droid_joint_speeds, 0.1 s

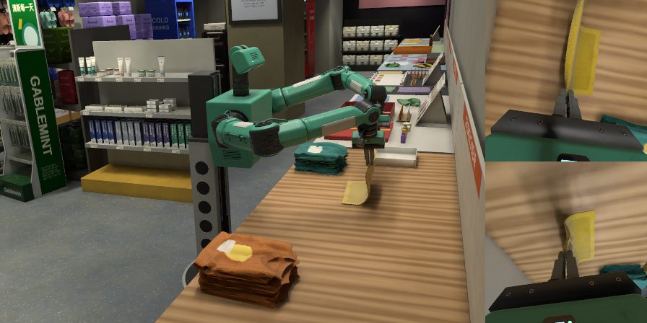R joints 103 52 -93 93 -69 83 -50, 631 -265 171, 5 32 -95, -100 1 -5, 4. L joints 110 17 -102 83 -65 68 -28, 632 -45 171, 5 -32 -95, -100 1 -5, 4. Torso joints 503. Base. Camera 765 -2019 727, -32 90 -30, 95 32 -5

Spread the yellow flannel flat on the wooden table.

[-0.19, -0.19, -0.03, -0.37, -0.07, -0.11, -0.22, 1.00, -0.21, -0.13, -0.03, -0.38, -0.05, -0.02, -0.26, 1.00, -0.001, 0.000, 0.000, 0.00]
